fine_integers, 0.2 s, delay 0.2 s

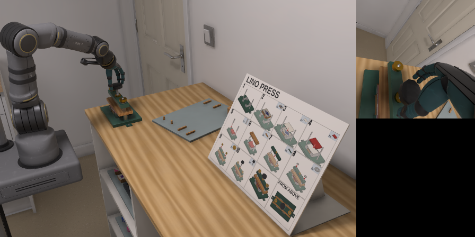R 407 194 1084, 0 1 -100, 72 69 1, 62, tips 12 2 104, 21 76 105, 6 77 105. Base. Camera 33 -1323 1652, 35 83 -43, 91 -41 -7
40726,19358,108378,12271,28916,97,6209,1241,170,10435,2053,7620,10489,562,7658,10503,0,0,0

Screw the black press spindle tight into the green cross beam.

40812,20991,108245,12277,28926,44,6210,1246,142,10434,2051,7626,10486,563,7624,10502,-2,7,0
